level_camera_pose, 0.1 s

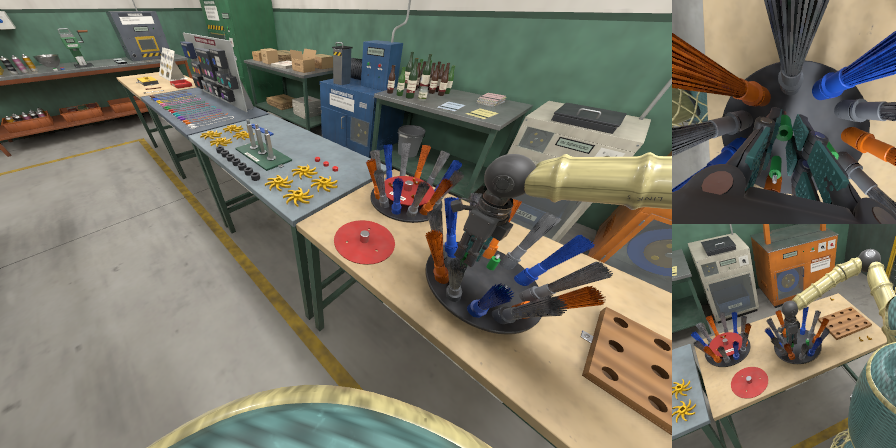R 348 487 430, 0 100 0, 82 0 58, 18. Base. Camera 628, 0 67 75, 100 0 0
R587622357500600500582500558018 B500500500

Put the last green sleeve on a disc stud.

R587629357500600500582500558000
